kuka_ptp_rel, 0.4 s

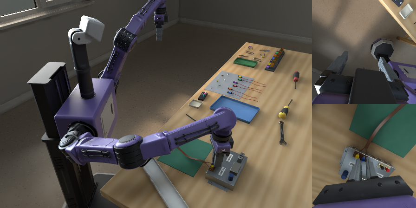R joints 116 29 70 62 74 116 162, 615 -217 53, 0 0 -100, -16 99 0, 17. L joints 155 -13 -78 74 85 -143 -10, 333 483 309, 0 0 -100, 0 -100 0, 94. Torso joints 521. Base. Camera 461 -931 796, -9 82 -56, 99 10 -2

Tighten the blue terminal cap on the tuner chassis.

R: PTP_REL {A1 0.45, A2 -0.03, A3 -0.16, A4 -0.13, A5 0.03, A6 0.47, A7 -0.85}
R: GRIP(24.2)
L: PTP_REL {A1 0.03, A2 -0.06, A3 -0.01, A4 0.05, A5 0.00, A6 0.00, A7 -0.01}
